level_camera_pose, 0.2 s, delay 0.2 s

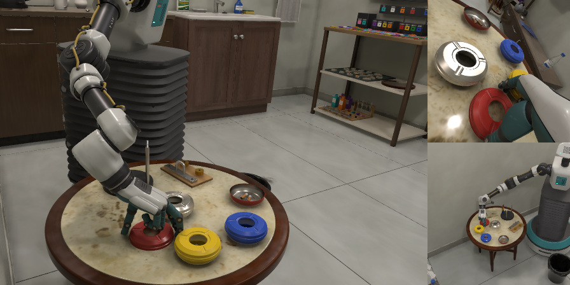R -108 508 698, 3 100 0, 100 -3 5, 96, tips 15 -12 123, 24 106 124, 7 106 126, -10 40 66, -21 39 59. Base. Camera 1030, 2 38 93, 100 -6 0
R473627424503600500600497505096t500500500i500500500m500500500r500500500l500500500 B500500500

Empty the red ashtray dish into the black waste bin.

R474621425
